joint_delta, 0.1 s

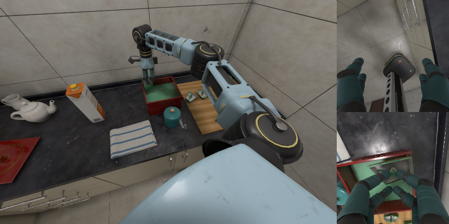R joints 94 37 -90 52 -89 94 -131, 607 -325 906, -1 0 -100, 83 -56 0, 10, tips 18 -12 131, 19 14 131, -19 8 129, -19 -8 129. L joints 115 109 -96 133 -84 108 -23, 289 407 940, 0 0 -100, 67 -74 0, 112, tips 19 66 131, 19 -66 131, -19 -66 131, -19 66 131. Torso joints 605. Base. Head -40 52. Camera 111 -48 1299, 47 -40 -78, -64 -77 0

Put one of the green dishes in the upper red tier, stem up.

R492508501515501489527490t500504499i500492497m500498499r500502499 B500500500
